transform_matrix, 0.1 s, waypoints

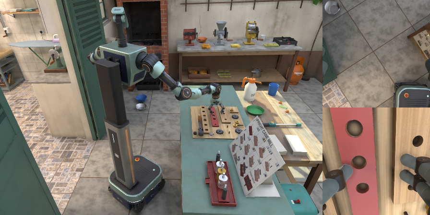R 516 -547 56, 9 -11 -99, 57 -81 14, 62, tips 0 -40 145, 12 39 147, -12 39 147. L 541 489 310, 44 0 -90, 0 -100 0, 126, tips 0 75 145, 12 -74 147, -12 -74 147. Base. Camera -957 -1199 1100, 64 55 -53, 63 -77 -4
right matrix: 0.819 0.568 0.086 0.516 0.574 -0.811 -0.109 -0.547 0.008 0.138 -0.990 0.056; gripper: 0.062; thumb: 0.000 -0.040 0.145; index: 0.012 0.039 0.147; middle: -0.012 0.039 0.147
left matrix: 0.898 0.000 0.439 0.541 0.001 -1.000 -0.002 0.489 0.439 0.002 -0.898 0.310; gripper: 0.126; thumb: 0.000 0.075 0.145; index: 0.012 -0.074 0.147; middle: -0.012 -0.074 0.147
base: 0.000 0.000 0.000

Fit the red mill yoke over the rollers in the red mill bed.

right matrix: 0.819 0.574 0.010 0.505 0.574 -0.819 -0.001 -0.531 0.007 0.006 -1.000 0.055; gripper: 0.063
left matrix: 0.899 0.000 0.439 0.542 0.001 -1.000 -0.002 0.489 0.439 0.003 -0.899 0.310
